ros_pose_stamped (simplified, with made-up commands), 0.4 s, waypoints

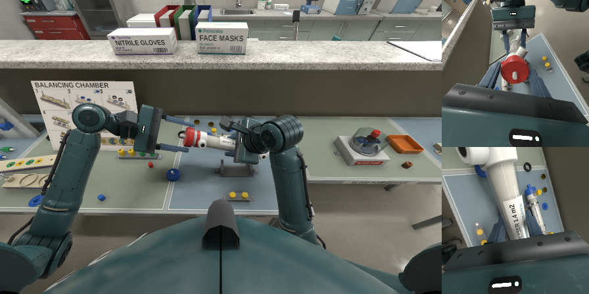R 443 -29 206, 52 41 -75, 84 -12 52, 39. L 423 93 265, 13 -90 -41, -66 23 -71, 59. Base. Head 0 48. Camera 108 0 573, 67 0 -74, 0 -100 0
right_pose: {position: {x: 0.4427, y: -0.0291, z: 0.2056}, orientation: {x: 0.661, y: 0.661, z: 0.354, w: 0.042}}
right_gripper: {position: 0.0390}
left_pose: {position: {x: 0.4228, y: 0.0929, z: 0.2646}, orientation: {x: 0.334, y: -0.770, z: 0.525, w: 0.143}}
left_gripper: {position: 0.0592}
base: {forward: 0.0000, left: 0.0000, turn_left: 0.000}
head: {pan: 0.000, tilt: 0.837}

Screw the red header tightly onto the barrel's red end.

right_pose: {position: {x: 0.4427, y: -0.0302, z: 0.2072}, orientation: {x: 0.661, y: 0.661, z: 0.353, w: 0.041}}
right_gripper: {position: 0.0297}
left_pose: {position: {x: 0.4223, y: 0.0935, z: 0.2652}, orientation: {x: 0.352, y: -0.761, z: 0.523, w: 0.153}}
left_gripper: {position: 0.0512}
base: {forward: 0.0002, left: -0.0004, turn_left: 0.000}
head: {pan: -0.003, tilt: 0.836}
